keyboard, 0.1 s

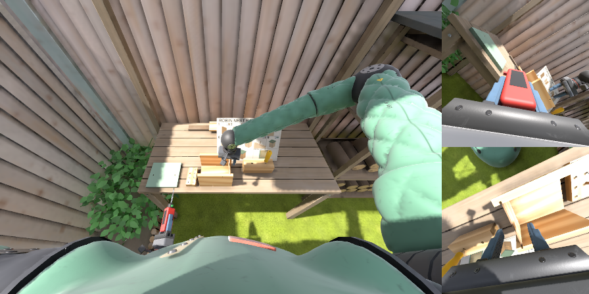R 46 711 443, 1 100 5, -99 0 16, 50. L -265 806 172, -1 -1 100, 71 -71 0, 42. Base. Head 0 52. Camera 1644, 0 79 61, 100 0 0

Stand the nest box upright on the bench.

R> a6 r1 s4 e5 L> x10
